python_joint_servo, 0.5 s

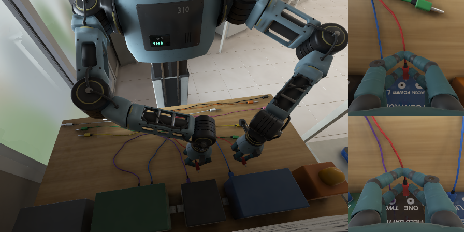R joints 70 5 -98 78 73 -78 -13, 426 44 70, -1 -1 -100, 2 100 -1, 0, tips 19 -10 129, 19 -1 129, -19 11 130, -19 -13 130. L joints 69 54 -97 104 72 -71 -34, 429 227 65, -1 0 -100, -2 100 0, 0, tips 19 2 131, 19 -7 132, -19 -12 130, -19 11 130. Torso joints 795. Base. Camera 642 -50 674, -59 5 -81, 13 99 -4
right.servo_j([1.225, 0.092, -1.702, 1.359, 1.268, -1.362, -0.229])
right.gripper.move(0.000)
right.move_thumb(0.019, -0.010, 0.129)
right.move_index(0.019, -0.001, 0.129)
right.move_middle(-0.019, 0.011, 0.130)
right.move_ring(-0.019, -0.013, 0.130)
left.servo_j([1.208, 0.940, -1.686, 1.822, 1.251, -1.242, -0.600])
left.gripper.move(0.000)
left.move_thumb(0.019, 0.002, 0.131)
left.move_index(0.019, -0.007, 0.132)
left.move_middle(-0.019, -0.012, 0.130)
left.move_ring(-0.019, 0.011, 0.130)
torso.move(0.795)
base.move(0.000, 0.000, 0.000)

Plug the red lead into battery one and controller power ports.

right.servo_j([1.188, 0.010, -1.706, 1.173, 1.258, -1.306, -0.339])
right.move_thumb(0.019, 0.013, 0.116)
right.move_index(0.019, -0.033, 0.102)
right.move_middle(-0.019, -0.026, 0.103)
right.move_ring(-0.019, 0.024, 0.105)
left.servo_j([1.186, 0.867, -1.689, 1.719, 1.244, -1.207, -0.641])
left.move_thumb(0.019, -0.025, 0.111)
left.move_index(0.019, 0.032, 0.099)
left.move_middle(-0.019, 0.024, 0.104)
left.move_ring(-0.019, -0.026, 0.104)
